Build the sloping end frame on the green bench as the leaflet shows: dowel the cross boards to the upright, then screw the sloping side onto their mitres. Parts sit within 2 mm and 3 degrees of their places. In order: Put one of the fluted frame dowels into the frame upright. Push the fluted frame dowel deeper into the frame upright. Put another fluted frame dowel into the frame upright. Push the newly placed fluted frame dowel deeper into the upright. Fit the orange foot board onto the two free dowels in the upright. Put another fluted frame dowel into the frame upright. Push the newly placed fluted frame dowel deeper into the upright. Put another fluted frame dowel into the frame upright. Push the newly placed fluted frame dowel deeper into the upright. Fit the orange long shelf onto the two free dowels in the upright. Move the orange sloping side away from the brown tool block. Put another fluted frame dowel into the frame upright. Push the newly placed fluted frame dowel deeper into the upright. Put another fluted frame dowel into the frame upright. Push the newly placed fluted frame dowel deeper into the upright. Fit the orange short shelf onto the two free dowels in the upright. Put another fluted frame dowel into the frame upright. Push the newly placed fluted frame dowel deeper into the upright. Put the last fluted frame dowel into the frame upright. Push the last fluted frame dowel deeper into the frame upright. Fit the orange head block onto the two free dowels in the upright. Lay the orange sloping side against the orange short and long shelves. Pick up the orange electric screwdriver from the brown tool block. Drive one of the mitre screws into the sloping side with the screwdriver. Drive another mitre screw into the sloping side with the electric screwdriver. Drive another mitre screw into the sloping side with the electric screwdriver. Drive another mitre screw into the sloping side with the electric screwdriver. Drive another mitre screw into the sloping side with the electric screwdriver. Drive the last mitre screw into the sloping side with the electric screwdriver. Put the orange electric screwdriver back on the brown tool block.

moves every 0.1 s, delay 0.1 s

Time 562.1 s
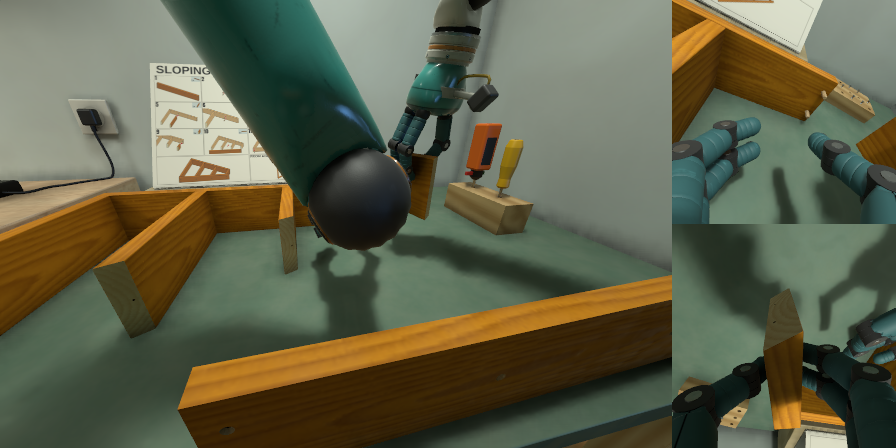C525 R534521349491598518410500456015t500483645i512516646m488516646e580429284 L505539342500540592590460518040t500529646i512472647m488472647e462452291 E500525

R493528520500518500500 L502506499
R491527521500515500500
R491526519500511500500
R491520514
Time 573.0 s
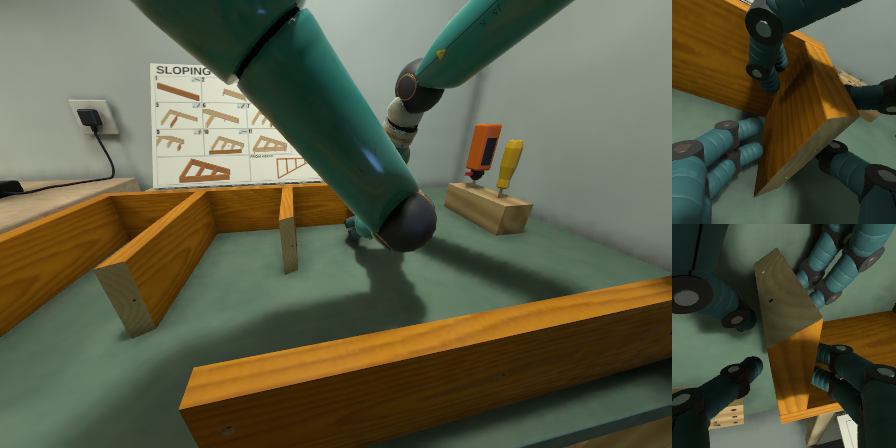C525 R519542374476588541403483481035t500473645i512526646m488526646e566453294 L519550362499540592591462517036t500527645i512474646m488474647e473472289 E500525

R506479490t500496500i500504500m500504500 L502483455e505472498
R508466485 L505483449e508476496
R511459479500498500500t500496500 L507485449500499499500e510482495
R515469467500490499500 L501485456499497497500e506484496
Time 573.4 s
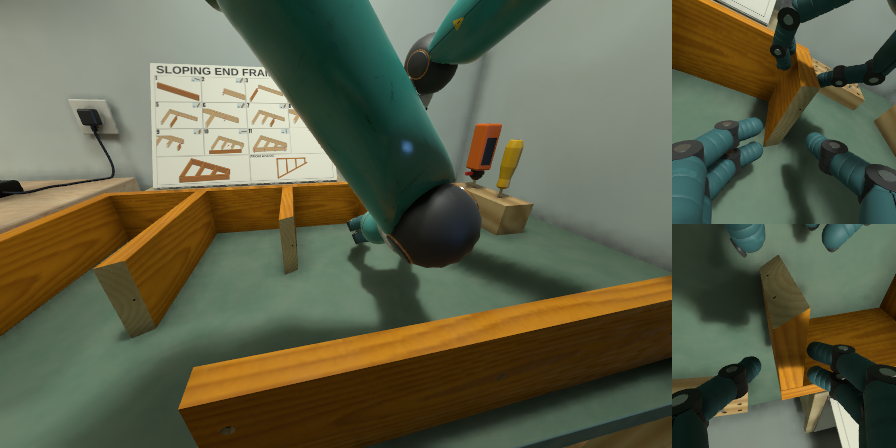C525 R521533370476588541403483481040t500471645i512528646m488528646e570443292 L520542344500540592591462517036t500527645i512474646m488474647e474461288 E500525

R519486456500481498500 L493481466498494494500
R521494452501476497500 L479475482496490490500
R522496450501475497500 L467472494494487486500
R521495450501475497500 L459468502494485483500
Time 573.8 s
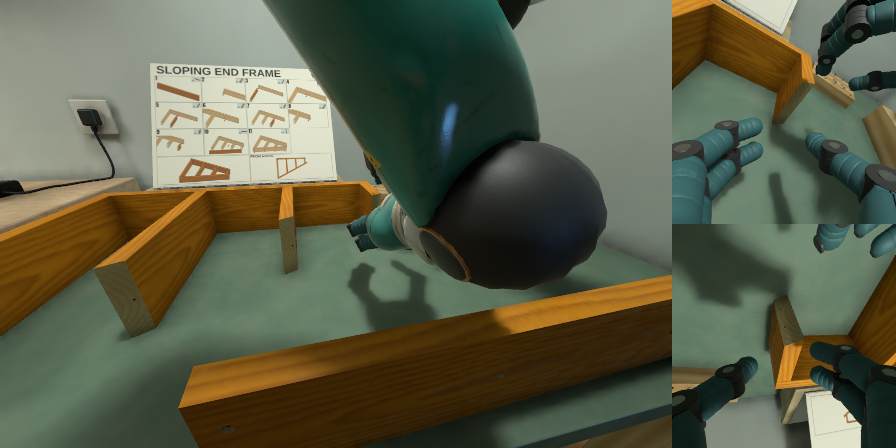C525 R528524353470588536410486459044t500469645i512530646m488530646e586432283 L517534329496543590586455525036t500527645i512474646m488474647e472452288 E500525

R521495450501475498500 L457466505494484482500
R521495450501475498500 L456466505494484482500e446472501
R522496450501476497500 L457466505494484482500e445472496
R522496450501476497500 L457467505494484482500e444474491
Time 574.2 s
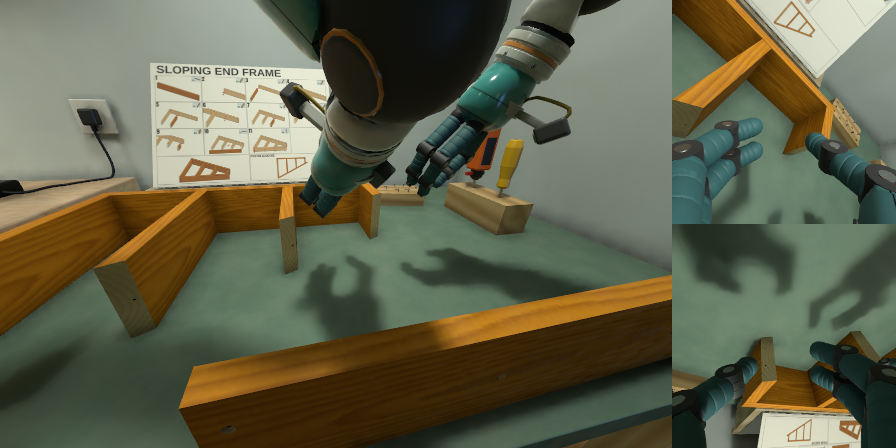C525 R537521331462589525430490429044t500469645i512530646m488530646e606431271 L499520330489553584564439547036t500527645i512474646m488474647e450440291 E500525

R521497451501475497500 L456467506493484483500
R522498454501474497500 L457465505493484483500
R524502458500474496500 L457466503493484482500
R525504464501473496500 L458463501494484482500
